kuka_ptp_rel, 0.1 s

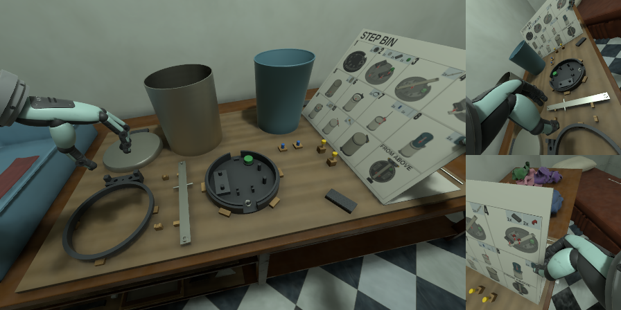R joints 118 97 -84 115 -116 79 -67, 593 -295 970, 43 61 -67, 36 -79 -49, 0, tips 13 32 104, 17 43 105, 3 44 105. L joints 131 120 -79 131 138 -84 36, 419 300 1014, 0 0 -100, -86 51 0, 41, tips 13 -12 104, 18 -67 106, 4 -66 105. Torso joints 102. Base. Camera 259 25 1202, 70 24 -68, 25 -96 -9

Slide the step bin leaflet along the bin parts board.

R: PTP_REL {A1 -0.11, A2 1.56, A3 0.27, A4 1.57, A5 0.17, A6 0.11, A7 -0.04}
L: PTP_REL {A1 -0.02, A2 -0.01, A3 -0.05, A4 -0.04, A5 -0.02, A6 0.04, A7 -0.07}
L: GRIP(41.2)
